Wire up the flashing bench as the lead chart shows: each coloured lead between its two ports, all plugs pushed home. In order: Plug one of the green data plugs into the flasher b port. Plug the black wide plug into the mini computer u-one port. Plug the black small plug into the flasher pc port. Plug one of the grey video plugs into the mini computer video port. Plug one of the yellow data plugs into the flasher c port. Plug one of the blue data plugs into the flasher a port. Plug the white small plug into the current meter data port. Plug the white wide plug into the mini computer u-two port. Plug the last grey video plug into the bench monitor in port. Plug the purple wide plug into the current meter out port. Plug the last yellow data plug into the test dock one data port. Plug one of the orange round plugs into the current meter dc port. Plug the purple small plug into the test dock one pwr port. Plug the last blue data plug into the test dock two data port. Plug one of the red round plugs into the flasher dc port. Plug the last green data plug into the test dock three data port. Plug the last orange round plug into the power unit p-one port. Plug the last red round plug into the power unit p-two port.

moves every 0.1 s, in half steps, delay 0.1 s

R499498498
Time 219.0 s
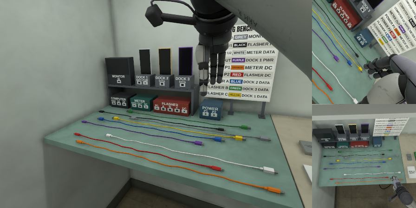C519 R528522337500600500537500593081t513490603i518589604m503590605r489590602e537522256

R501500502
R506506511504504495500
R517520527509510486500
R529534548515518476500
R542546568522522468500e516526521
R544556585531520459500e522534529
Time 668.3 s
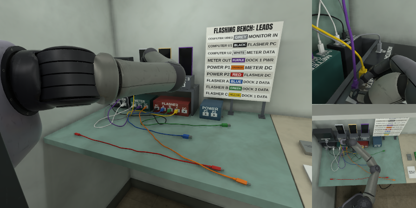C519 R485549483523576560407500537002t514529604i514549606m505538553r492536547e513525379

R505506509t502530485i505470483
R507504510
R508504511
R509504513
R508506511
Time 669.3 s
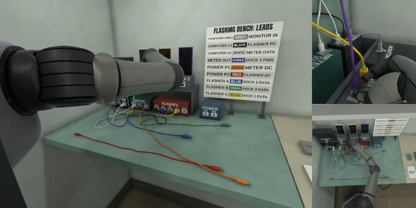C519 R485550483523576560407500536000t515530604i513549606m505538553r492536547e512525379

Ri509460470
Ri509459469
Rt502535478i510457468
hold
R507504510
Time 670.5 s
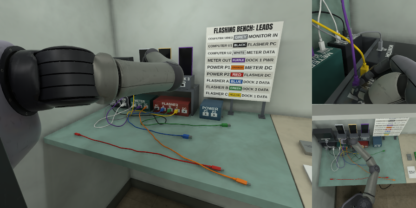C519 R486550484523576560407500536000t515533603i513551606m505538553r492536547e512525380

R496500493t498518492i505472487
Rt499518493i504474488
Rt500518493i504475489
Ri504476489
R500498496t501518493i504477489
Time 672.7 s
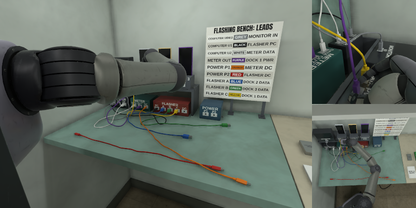C519 R486550483524576560407500537011t512523604i513556605m506536561r492534555e513525378

R490458469499504498500
R500454444499516498500e538484460
R512468424500530500500e550488440
R527494414500542500500
R536514413500548500500t501497500i500502500
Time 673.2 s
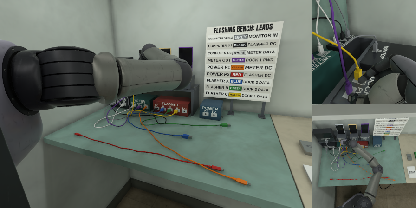C519 R486544476528576558410500543011t512523604i513556605m506536562r492534555e518523373

R541526418500550500500
R540532421500552500500
R542534421501552502500t500499500
R542534421501552502500
R544536420500552500500
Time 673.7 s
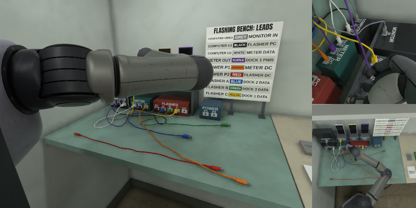C519 R495549459546576546429500571015t513520604i513558605m506536562r492534555e527519359

R544536420498552501500
R543536423498552501500
R543534423500552500500
R543534423500550500500
R545536422500552500500
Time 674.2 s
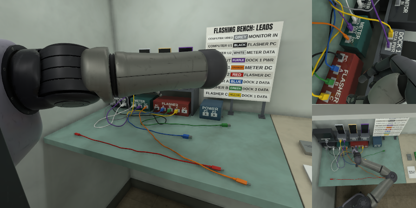C519 R505556443559576527459500591015t513520604i513558605m506536562r492534555e531516349

R546536424500552500500
R546536424500552500500
R546536424499552498500
R547534421499552498500
R547534421499550498500
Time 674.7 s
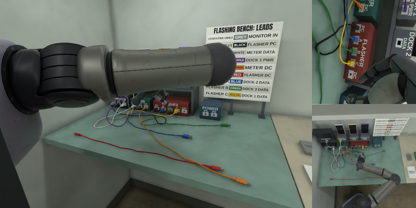C519 R514564427564577505493500600015t513520604i513558605m506536562r492534555e533513343

R548534423499550498500
R545536427500550500500
R543538430500548500500
R535542441500540500500
R525544457500528500500
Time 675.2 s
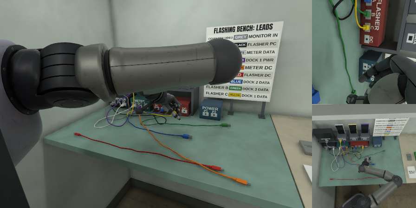C519 R524571411562577483527500596015t513520604i513558605m506536562r492534555e533511339

R514532475499516498500
hold
R500506496
hold
hold
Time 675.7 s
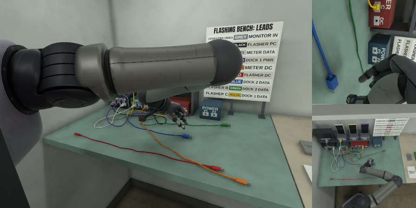C519 R528577405560576475540500592015t513520604i513558605m506536562r492534555e533512339

hold
hold
R498498501
R499500503
hold
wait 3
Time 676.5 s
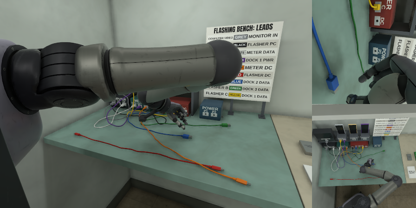C519 R528578406560576475539500592015t513520604i513558605m506536562r492534555e533512339

R497514499t500501500
R496532497
R498550496t500505499i500495499
R498554496t499500500i500501500
R498550496t500505499i501495499
R497538499t500498501i500502501
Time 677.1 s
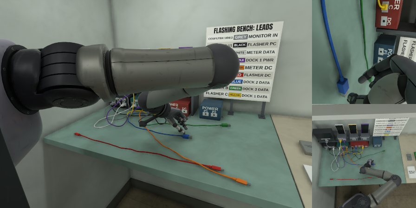C519 R528584405560576474540500592011t513523604i513556605m506536562r492534555e533514342

R497524499
hold
Rt500499500
hold
hold
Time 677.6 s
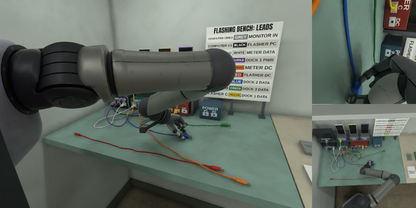C519 R528589405560576475539500592013t512521605i513558606m506536562r492534555e533516344

Rt500505500i500494500
hold
Rt500505500i500493500
Rt500505500i501492500
Rt500505500i501492499
Rt500505500i501491499
